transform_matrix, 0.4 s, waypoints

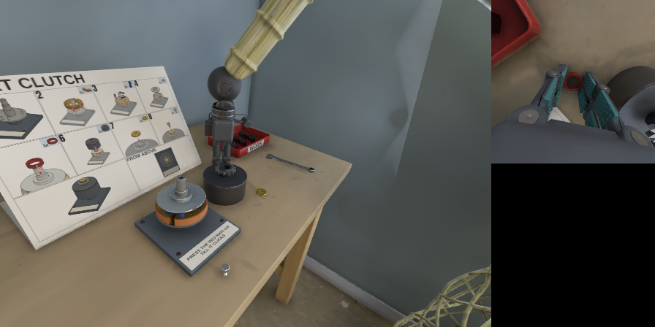R 735 -525 21, 0 0 -100, 5 100 0, 31. Camera 804 76 375, -20 -84 -50, -98 18 10
matrix: -0.999 0.054 -0.005 0.735 0.054 0.999 -0.002 -0.525 0.005 -0.002 -1.000 0.021; gripper: 0.031

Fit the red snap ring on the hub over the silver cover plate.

matrix: -0.999 0.055 0.001 0.735 0.055 0.998 -0.005 -0.526 -0.002 -0.005 -1.000 0.027; gripper: 0.020
